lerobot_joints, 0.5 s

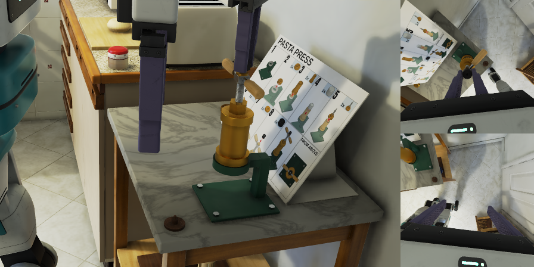R joints -15 130 25 105 -51 85 -152, 393 -344 372, 0 0 -100, 0 -100 0, 128. L joints 103 2 -85 53 -84 102 -153, 553 17 326, 1 0 -100, -41 -91 0, 29. Torso joints 386. Base. Camera 416 -943 658, 6 89 -45, 100 -3 8
{"right_j1.pos": -15.1, "right_j2.pos": 130.4, "right_j3.pos": 25.1, "right_j4.pos": 105.5, "right_j5.pos": -51.2, "right_j6.pos": 84.6, "right_j7.pos": -151.9, "right_grip.pos": 100, "left_j1.pos": 102.5, "left_j2.pos": 2.5, "left_j3.pos": -84.7, "left_j4.pos": 52.7, "left_j5.pos": -83.7, "left_j6.pos": 101.7, "left_j7.pos": -152.8, "left_grip.pos": 22, "t1.pos": 386.3, "forward.pos": 0.0, "left.pos": 0.0, "turn_left.pos": 0.0}

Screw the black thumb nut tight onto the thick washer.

{"right_j1.pos": -15.1, "right_j2.pos": 130.5, "right_j3.pos": 25.1, "right_j4.pos": 105.5, "right_j5.pos": -51.2, "right_j6.pos": 84.6, "right_j7.pos": -151.9, "right_grip.pos": 100, "left_j1.pos": 102.3, "left_j2.pos": 2.6, "left_j3.pos": -84.4, "left_j4.pos": 52.9, "left_j5.pos": -84.0, "left_j6.pos": 101.9, "left_j7.pos": -165.7, "left_grip.pos": 34, "t1.pos": 386.2, "forward.pos": 0.0, "left.pos": 0.0, "turn_left.pos": 0.0}
